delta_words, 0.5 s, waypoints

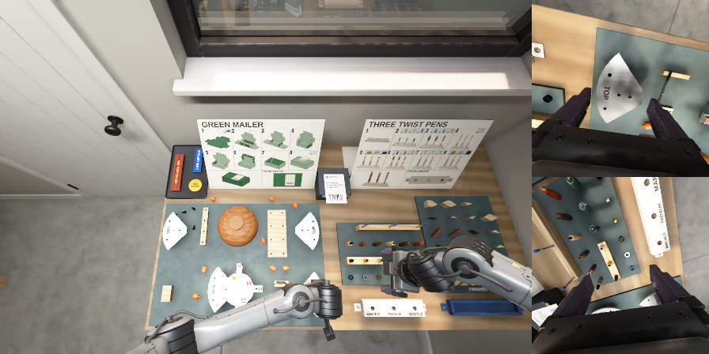R 359 784 4, 0 100 0, -17 0 -98, 94. L 151 886 -63, 0 100 0, -100 0 0, 94. Base. Head 0 69. Camera 1813, 0 93 36, 100 0 0

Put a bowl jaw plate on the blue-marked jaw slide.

L right 1 down 21 tipaway 0 close 40
